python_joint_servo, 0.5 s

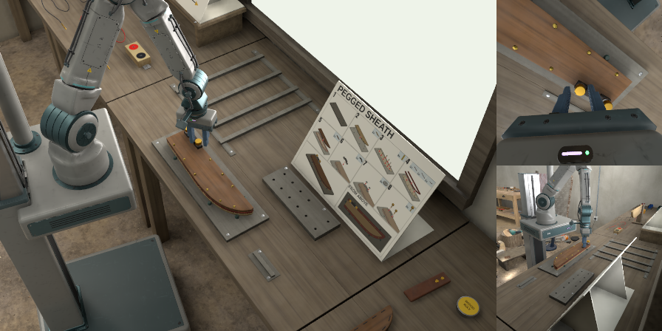R joints -35 33 -29 135 47 22 95, 407 56 864, 0 0 -100, -77 64 0, 33. Torso joints 553. Base. Camera 106 -1191 2190, 23 62 -75, 94 -35 -1
arm.servo_j([-0.612, 0.581, -0.513, 2.354, 0.818, 0.377, 1.650])
arm.gripper.move(0.033)
torso.move(0.553)
base.move(0.000, 0.000, 0.000)

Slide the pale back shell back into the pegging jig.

arm.servo_j([-0.390, 0.535, -0.260, 2.354, 0.453, 0.295, 0.883])
